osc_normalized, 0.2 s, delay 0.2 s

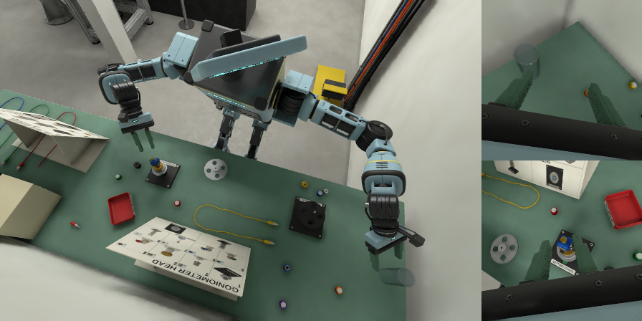R 485 -196 215, 50 47 -73, 69 -72 0, 32. L 517 725 211, 50 53 -69, 73 -68 0, 80. Base. Camera 737 287 986, -41 -15 -90, -40 92 3

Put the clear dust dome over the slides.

[0.000, 0.000, 0.000, 0.000, 0.000, 0.000, 0.42, -0.017, 0.164, -0.122, -0.003, -0.013, 0.081, -0.46, 0.000, 0.000, 0.000]
